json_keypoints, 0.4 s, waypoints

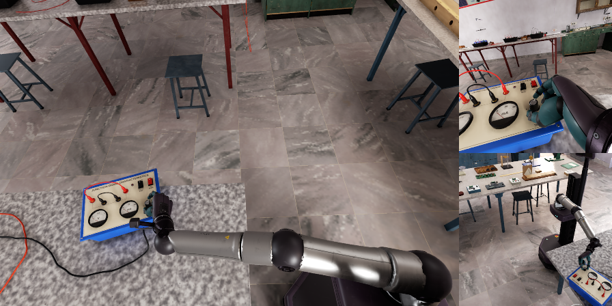R 345 806 111, 32 69 -65, 95 -24 21, 17, tips 15 25 124, 15 70 126, 6 44 74, -10 40 66, -22 39 59. Camera -56 446 956, 59 5 -81, -1 -100 -7
{"arm": {"points": [307.0, 723.6, 189.7, 327.6, 810.7, 107.6, 362.7, 801.7, 115.2], "thumb": [15.0, 24.8, 124.2], "index": [15.3, 70.2, 125.5], "middle": [6.1, 43.5, 73.7], "ring": [-9.9, 40.0, 65.8], "little": [-21.6, 39.0, 59.4]}}

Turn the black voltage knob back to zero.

{"arm": {"points": [306.7, 723.2, 189.5, 330.1, 809.6, 108.1, 359.8, 802.0, 114.6], "thumb": [15.0, 28.5, 124.6], "index": [14.6, 66.1, 125.9], "middle": [6.1, 43.7, 74.4], "ring": [-10.0, 39.9, 66.5], "little": [-21.5, 39.1, 60.1]}}
